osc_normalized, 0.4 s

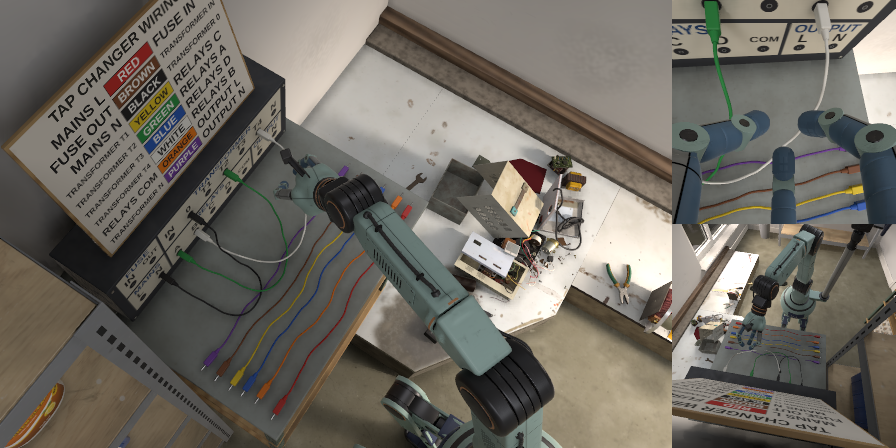R 592 -208 167, 60 -23 -77, -51 -85 -14, 25, tips 0 -21 146, 18 10 146, -18 10 147. Base. Camera 298 244 1246, 16 -36 -92, -84 -54 7

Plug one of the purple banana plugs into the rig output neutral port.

[-0.051, -0.218, -0.014, -0.189, 0.206, -0.355, 0.64, 0.000, 0.000, 0.000, 0.000, 0.000, 0.000, 0.000, 0.000, 0.000, 0.000, 0.000, 0.000]
